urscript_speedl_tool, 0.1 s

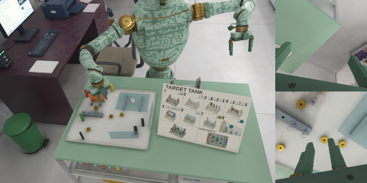R -274 921 818, 2 100 -1, 80 -1 59, 27. L 550 825 1053, 8 92 -38, 98 0 21, 110. Base. Camera 1056, -6 73 68, 100 8 0

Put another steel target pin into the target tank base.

speedl(in_tool([0.075, -0.183, 0.019, 0.00, 0.00, 0.00]), a=5) # right
rq_move(193) # right
speedl(in_tool([0.000, 0.000, 0.000, 0.00, 0.00, 0.00]), a=5) # left
rq_move(0) # left
set_base([0.000, 0.000, 0.00])
